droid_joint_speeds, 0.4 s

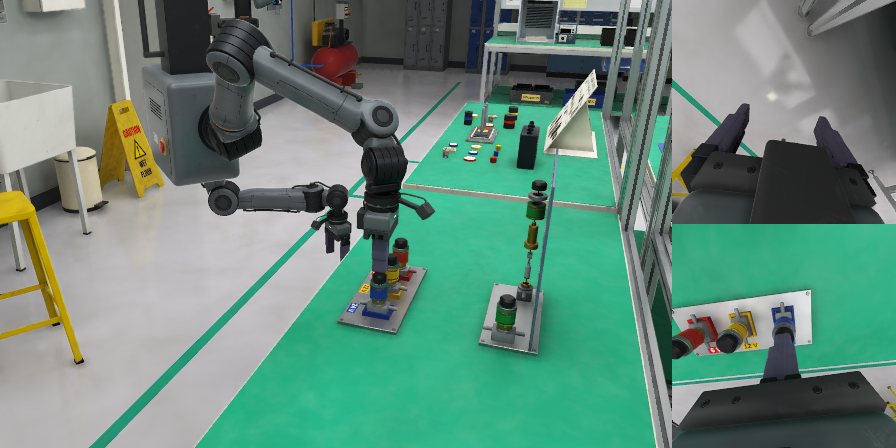R joints 21 137 -58 104 -52 35 -52, 178 -688 917, 0 0 -100, -69 -72 0, 0. L joints 12 -6 -24 82 -7 -95 31, 461 41 565, 0 0 -100, 0 -100 0, 94. Torso joints 253. Base. Camera -407 -1630 1468, 42 82 -39, 89 -46 0

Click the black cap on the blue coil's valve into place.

[0.07, 0.07, 0.14, -0.06, -0.26, 0.12, -0.13, 0.57, 0.00, 0.00, 0.00, -0.01, 0.00, 0.01, 0.00, 0.00, 0.002, 0.000, 0.000, 0.000]
